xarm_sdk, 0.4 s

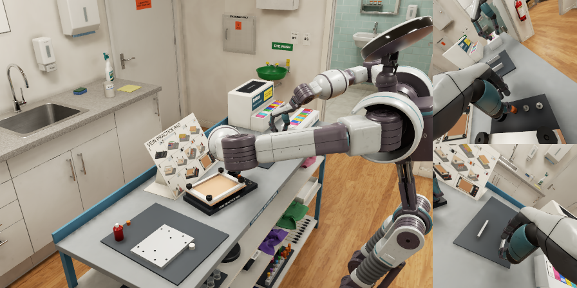R 599 -280 165, 0 1 -100, 100 -5 0, 24, tips 21 35 153, 30 80 155, 6 80 154. L 665 34 73, 1 -6 -100, -2 100 -6, 17, tips 22 -39 154, 33 -76 155, 9 -76 154. Base. Camera -116 1495 1023, 48 -76 -44, -85 -52 -3
right.set_servo_cartesian([599.2, -280.0, 164.5, -179.9, -0.5, 87.3])
right.set_gripper_position(174)
right.move_thumb(21.3, 35.4, 152.8)
right.move_index(30.0, 80.2, 154.7)
right.move_middle(5.9, 80.2, 154.3)
left.set_servo_cartesian([665.4, 33.9, 73.5, -176.8, 0.3, -179.1])
left.set_gripper_position(124)
left.move_thumb(21.6, -38.5, 153.6)
left.move_index(33.4, -76.0, 154.7)
left.move_middle(9.0, -76.5, 154.5)
base.move(0.0, 0.0, 0.0)

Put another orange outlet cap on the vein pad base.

right.set_servo_cartesian([598.5, -280.1, 164.1, -179.8, -0.4, 87.2])
right.set_gripper_position(178)
right.move_thumb(21.4, 34.7, 152.9)
right.move_index(30.0, 80.3, 154.7)
right.move_middle(6.0, 79.6, 154.3)
left.set_servo_cartesian([664.6, 34.6, 75.9, -176.4, 0.3, -179.1])
left.set_gripper_position(118)
left.move_thumb(21.3, -39.2, 153.4)
left.move_index(33.4, -75.5, 154.7)
left.move_middle(9.0, -76.4, 154.5)
base.move(-0.1, 0.2, 0.0)
